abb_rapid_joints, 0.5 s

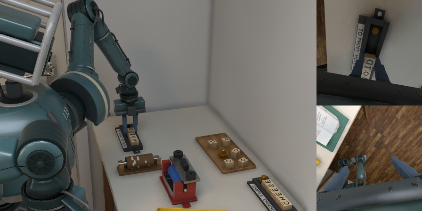R joints 151 58 -127 99 -59 103 -145, 396 -332 331, 0 0 -100, 0 -100 0, 110. L joints 31 141 -104 116 131 -28 75, 5 578 43, 1 1 -100, 75 66 1, 27. Torso joints 337. Base. Camera 744 -711 830, -39 82 -42, 90 43 0
T_ROB_R: MoveAbsJ [151.0,57.8,-127.0,99.2,-58.6,102.8,-145.3], vmax, fine, tool0;
T_ROB_R: g_MoveTo 110.0;
T_ROB_L: MoveAbsJ [30.8,141.2,-103.9,116.3,130.9,-28.2,74.8], vmax, fine, tool0;
T_ROB_L: g_MoveTo 26.9;
Set_torso [337.0];
Set_base [0.0,0.0,0.0];

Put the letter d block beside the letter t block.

T_ROB_L: MoveAbsJ [30.4,139.5,-104.7,116.3,130.2,-26.2,75.7], vmax, fine, tool0;
T_ROB_L: g_MoveTo 21.0;
Set_base [-0.1,-0.1,0.0];
